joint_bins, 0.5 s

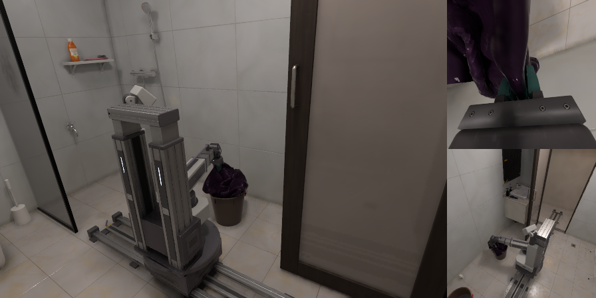R joints -15 65 72 -1 -80 25, 599 149 383, 17 4 -98, 17 98 6, 21. Torso joints 94. Base. Camera -798 -859 1228, 77 52 -37, 54 -84 -5

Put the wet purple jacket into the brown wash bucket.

154 116 116 129 128 103 32 129 128 128 128
